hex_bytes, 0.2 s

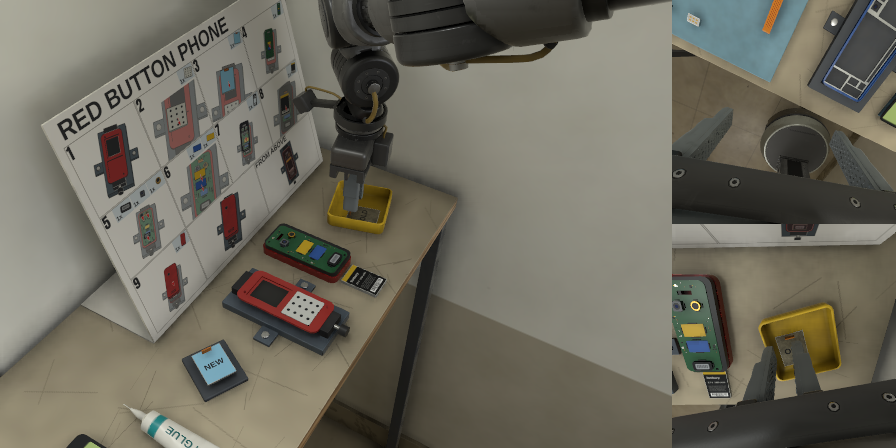R 49 607 699, -1 100 0, 28 0 96, 19. L -182 536 33, 0 100 0, 26 0 96, 110. Base. Camera 654, 3 69 73, 100 -4 0

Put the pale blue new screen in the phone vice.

88861E77180D7F0927D3F800800800800800800000800800800
